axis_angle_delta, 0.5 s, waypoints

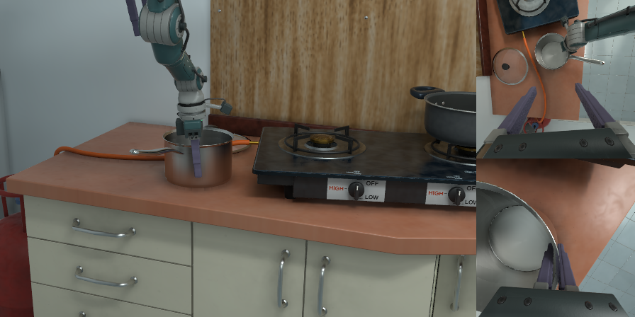R 206 -181 44, 7 -7 -100, -94 -34 -4, 7. L 245 -24 377, 7 -19 -98, -99 -13 -4, 80. Camera -1173 -768 545, 90 32 -30, 34 -94 2

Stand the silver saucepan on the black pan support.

right position: 0.1 0.0 0.9; rotation: 0.24 -0.82 0.52 0.1; gripper: 0.0
left position: 0.0 0.0 0.0
